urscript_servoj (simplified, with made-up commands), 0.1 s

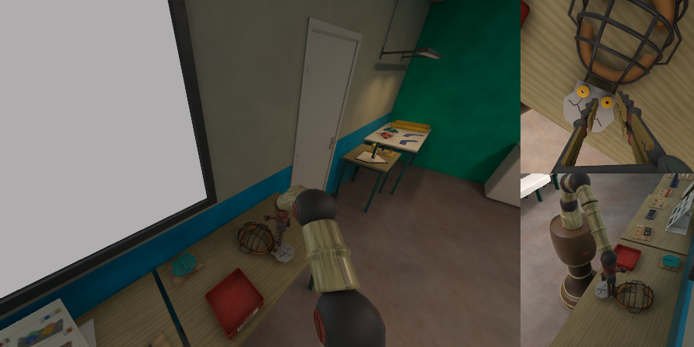R joints 9 33 25 76 1 46 100, 687 -101 919, 0 1 -100, 94 -33 -1, 37. Torso joints 255. Base. Camera 68 168 1770, 83 -21 -52, -24 -97 0
servoj([0.1574, 0.5717, 0.4434, 1.3220, 0.0134, 0.8038, 1.7439])
rq_move(183)
set_torso([0.255])
set_base([0.000, 0.000, 0.0000])

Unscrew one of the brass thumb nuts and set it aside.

servoj([0.1556, 0.5740, 0.4461, 1.3211, 0.0040, 0.7988, 2.2494])
set_base([0.000, 0.000, 0.0001])
